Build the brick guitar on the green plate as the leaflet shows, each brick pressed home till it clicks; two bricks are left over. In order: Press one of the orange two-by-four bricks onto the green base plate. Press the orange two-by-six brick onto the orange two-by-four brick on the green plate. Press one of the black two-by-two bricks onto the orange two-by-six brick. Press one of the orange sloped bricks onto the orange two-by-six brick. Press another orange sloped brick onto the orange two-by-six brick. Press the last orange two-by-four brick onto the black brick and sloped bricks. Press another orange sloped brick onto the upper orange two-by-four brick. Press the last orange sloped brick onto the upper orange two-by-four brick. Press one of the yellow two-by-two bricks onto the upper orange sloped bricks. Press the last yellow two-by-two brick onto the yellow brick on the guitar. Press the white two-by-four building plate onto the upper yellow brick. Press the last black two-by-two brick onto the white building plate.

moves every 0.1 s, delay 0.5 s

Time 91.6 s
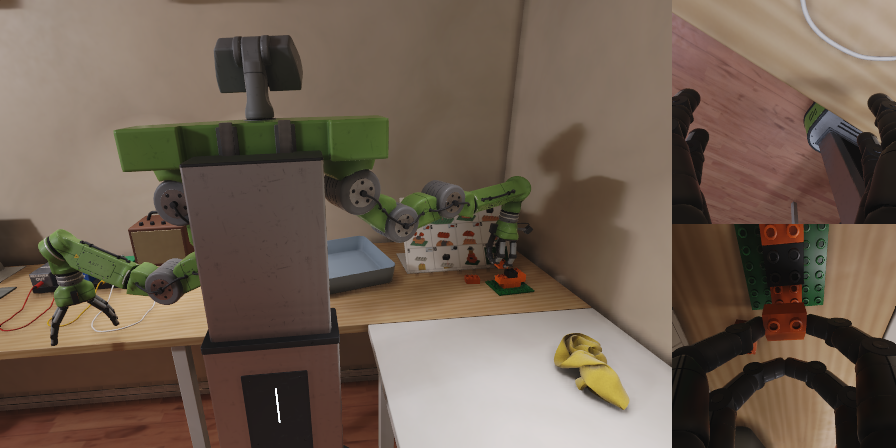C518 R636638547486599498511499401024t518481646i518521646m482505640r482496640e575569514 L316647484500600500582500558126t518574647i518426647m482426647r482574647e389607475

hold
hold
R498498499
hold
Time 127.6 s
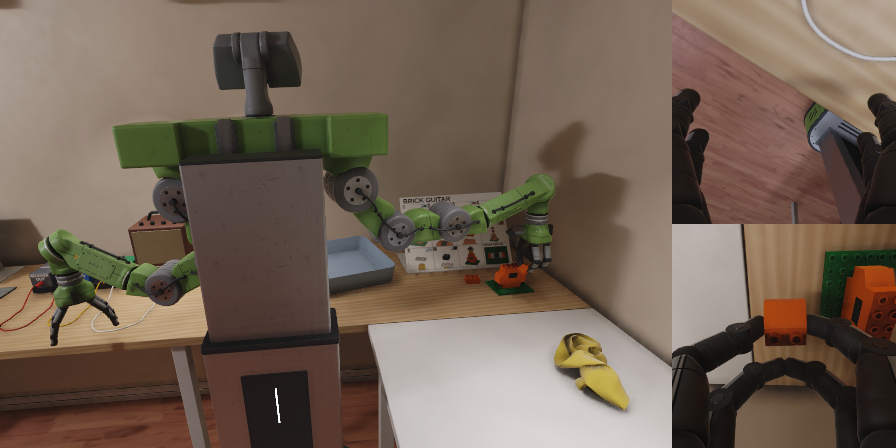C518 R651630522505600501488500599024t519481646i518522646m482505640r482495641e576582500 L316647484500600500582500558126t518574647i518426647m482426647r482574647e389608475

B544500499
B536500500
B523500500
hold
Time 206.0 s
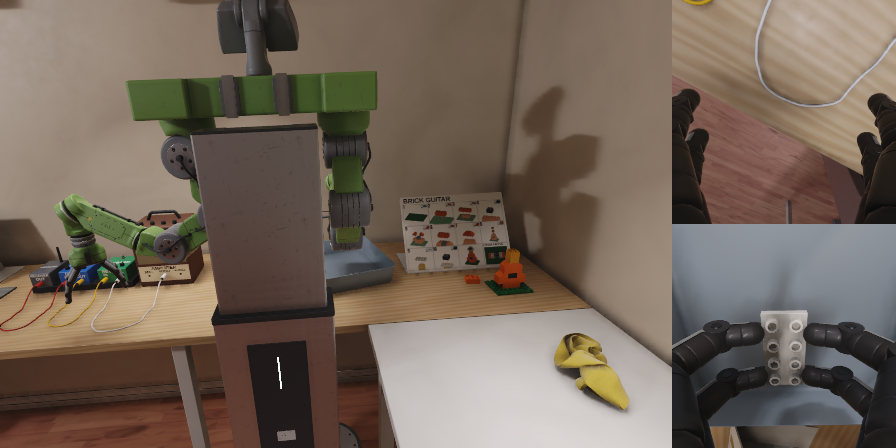C518 R504633589499600500470499595026t520479630i518521629m482521629r482479629e506594515 L314629509500600500582500557126t518574647i518426647m482426647r482574647e387590500

R565492484500502498500t502517490i501475483m501475484r501524485
R564492483i501474483r501524485
R564492483499501499500i501474483m501475484
R565493483499501499500t498518490i501474483
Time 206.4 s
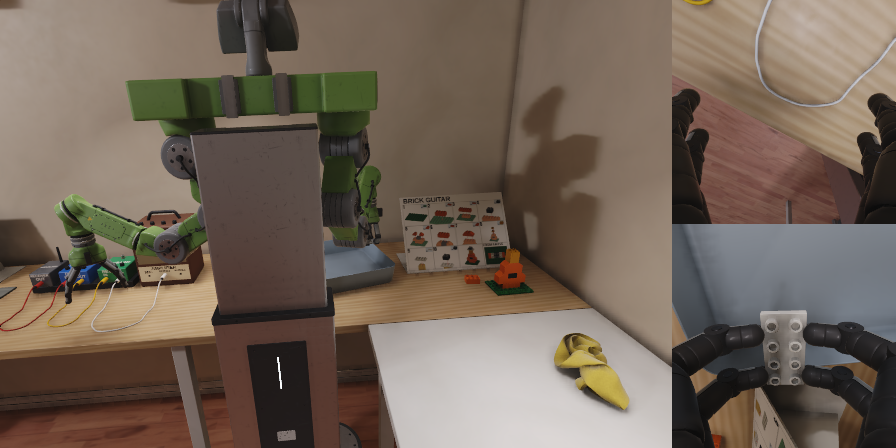C518 R528631586499600501479499598026t518479629i518521629m482521629r482479629e510592515 L314629509500600500582500557126t518574647i518426647m482426647r482574647e387590500

R565492483i501474483m501475484
R564492483500501499500
R564492483500502499500
R564492482
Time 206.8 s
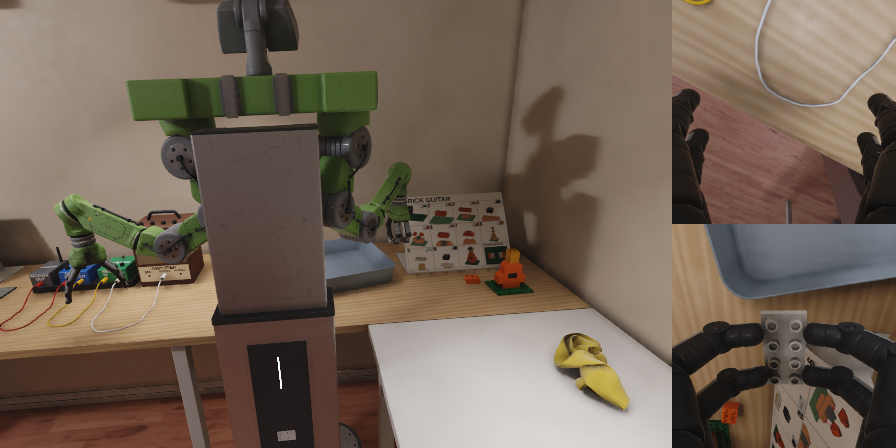C518 R558628579500600501482499598026t520479629i518521629m482521629r482479629e516588518 L314629509500600500582500557126t518574647i518426647m482426647r482574647e387590500

R564492482
R564492482500501499500
R564493482500502499500
R564494480500502498500
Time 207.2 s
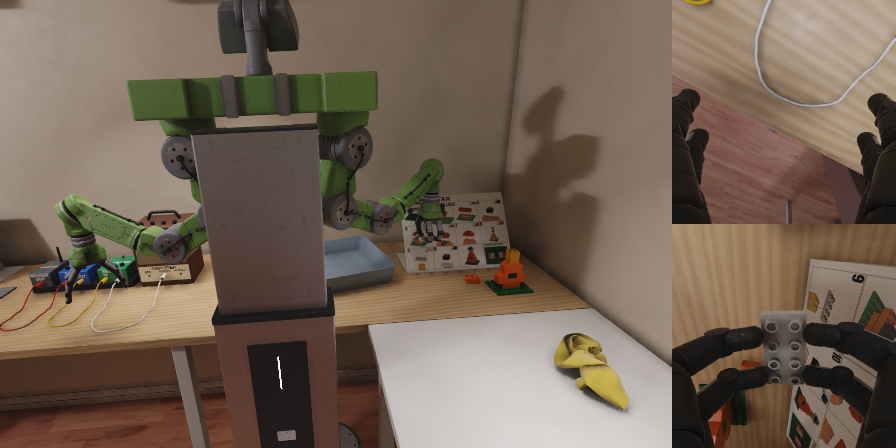C518 R585625572499600501483499599026t517479630i518521629m482521629r482480629e529584524 L314629509500600500582500557126t518574647i518426647m482426647r482574647e387590500

R563495478500502498500
R561497477501502498500
R558498477501502498500e544469496
R553500479500502498500
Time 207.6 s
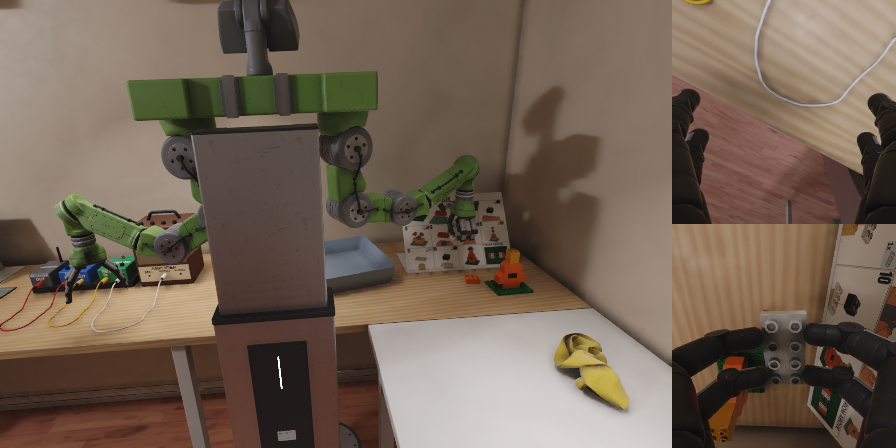C518 R611622564499600500485500599026t516479630i518521629m482521629r482480629e547578528 L314629509500600500582500557126t518574647i518426647m482426647r482574647e387590500

R538505484500502498500
R520512491
R508512496
hold
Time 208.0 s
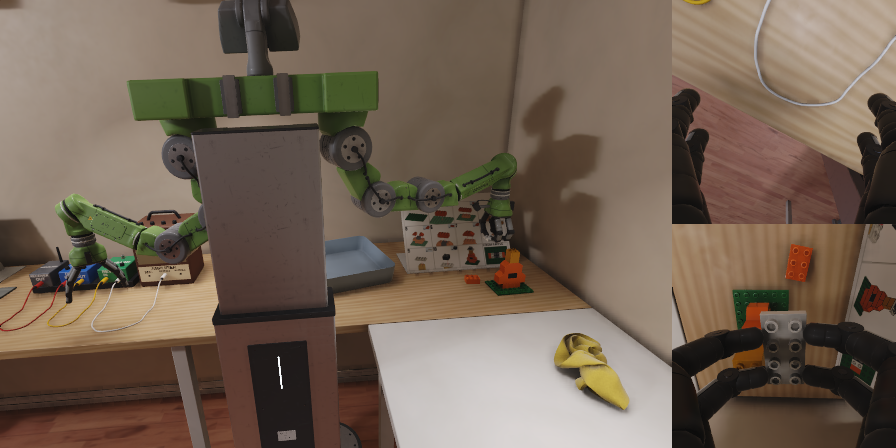C518 R638620555499600500487500599026t516479630i518521629m482521629r482480629e567568528 L314629509500600500582500557126t518574647i518426647m482426647r482574647e387590500

hold
hold
hold
hold
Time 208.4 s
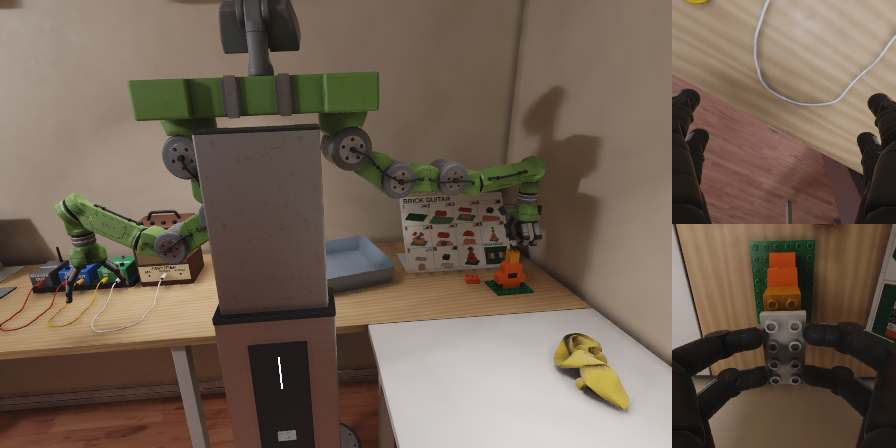C518 R654623549499600500490500599026t516479630i518521629m482521629r482480629e581556527 L315629509500600500582500557126t518574647i518426647m482426647r482574647e386590500

R499499499
Rt503518489m500474483
hold
R498499499
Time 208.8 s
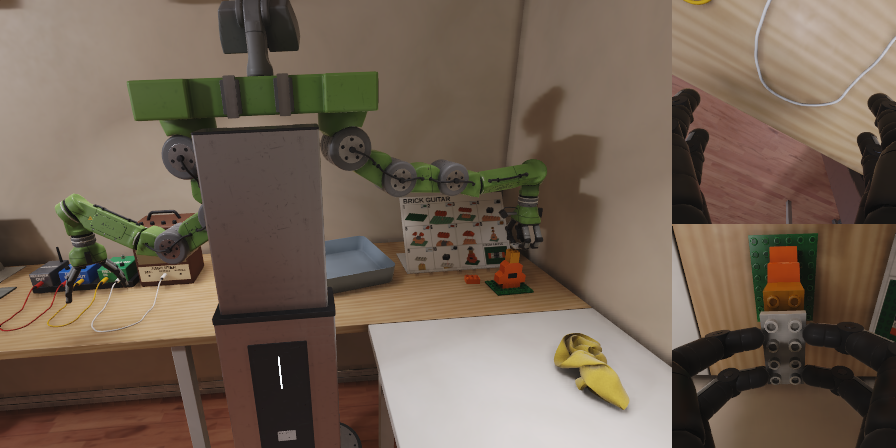C518 R655624548500600500490500599026t516479630i518521629m482521629r482480629e581557527 L314629509500600500582500557126t518574647i518426647m482426647r482574647e386591500

hold
hold
R492500499
R485500498
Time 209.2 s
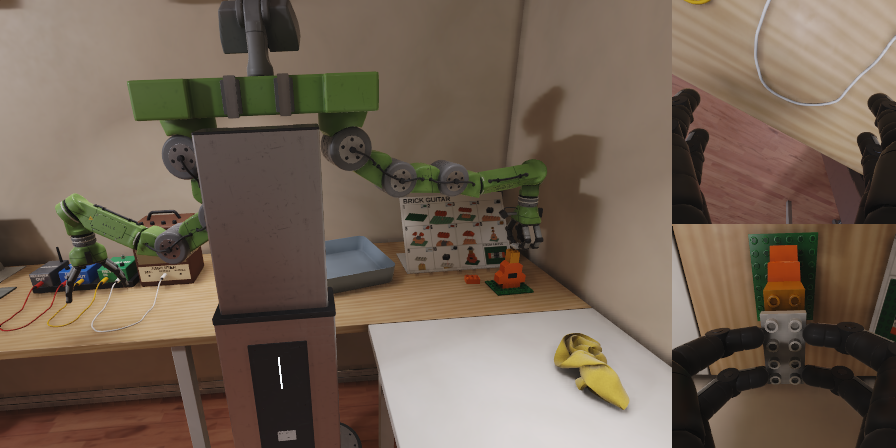C518 R655625548500600500490500599026t518479630i518521629m482521629r482480629e581557527 L314629509500600500582500557126t518574647i518426647m482426647r482574647e387591500

R483501497
R485500498499500500500
R490500499
hold
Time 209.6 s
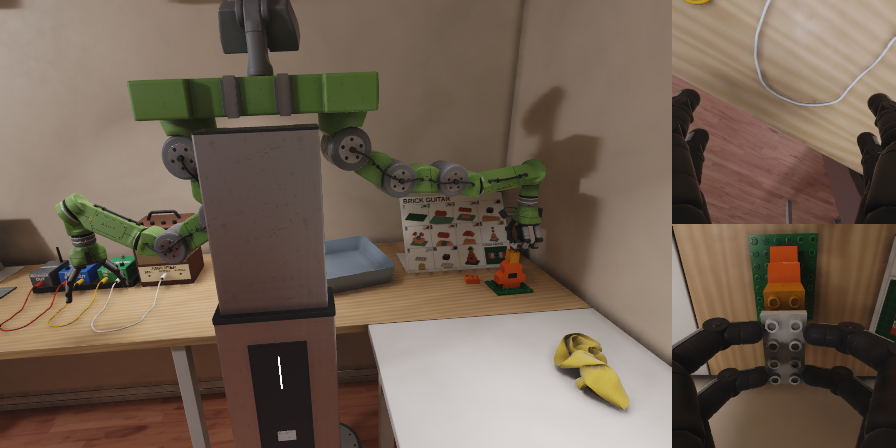C518 R654625548500600500490500599026t521479630i518521629m482521629r482480629e581557527 L314629509500600500582500557126t518574647i518426647m482426647r482574647e387590500

R499499499500500500500
hold
hold
R499499499
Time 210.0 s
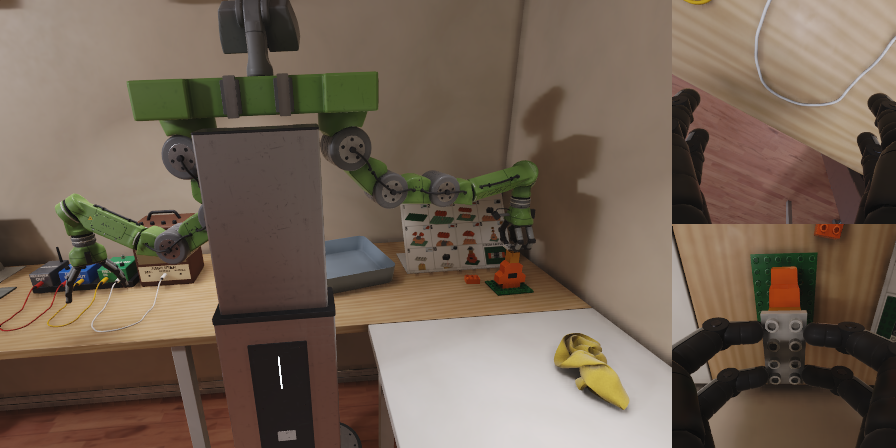C518 R649625548500600500490500599026t521479630i518521629m482521630r482480629e575565526 L314629509500600500582500557126t518574647i518426647m482426647r482574647e387591500

hold
hold
hold
hold
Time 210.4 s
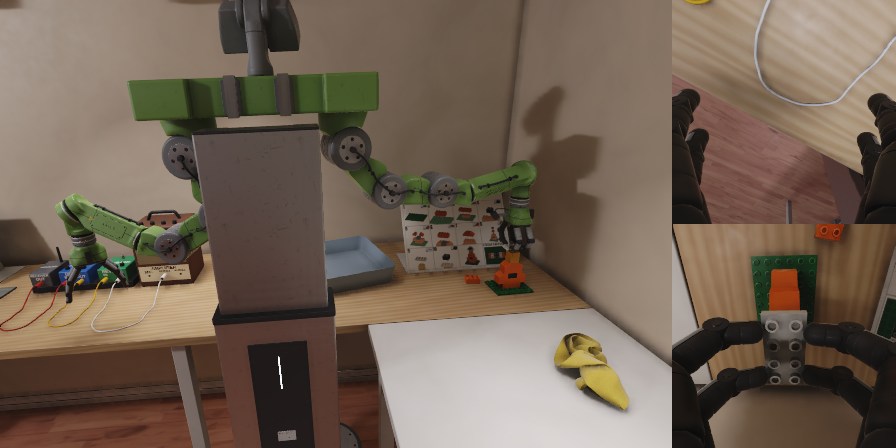C518 R648625548500600499490501599027t521479630i518521629m482521630r482480629e574565526 L314629509500600500582500557126t518574647i518426647m482426647r482574647e387591500

hold
R498500499
R498501500499499499500
R499502500
R499502499500500500500
R499502499
hold
R500501499
R499502499
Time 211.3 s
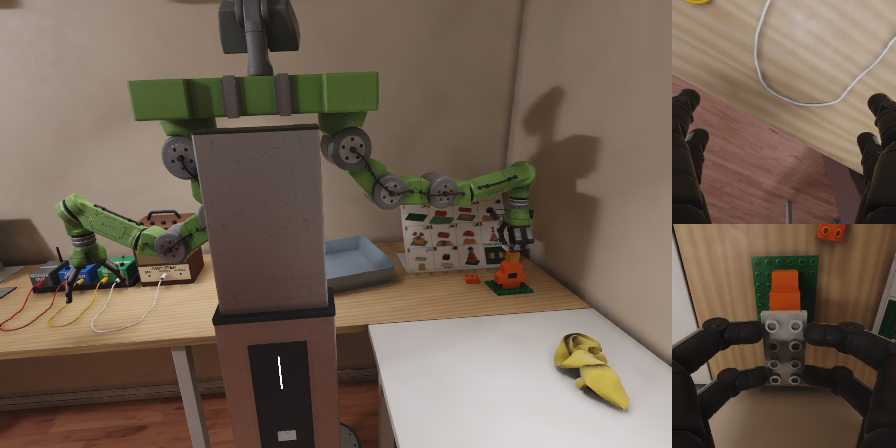C518 R648626548501600498489502599027t521479630i518522629m482521630r482480629e573566526 L314629509500600500582500557126t518574647i518426647m482426647r482574647e387591500

R499503499t497518489i501474483m501474483r501524486
R499504499i501474483m501474483r501524486
R499507499t498518489i501474483m501474483r501524486
R499508499t501518490i501474483m501474482r501524486
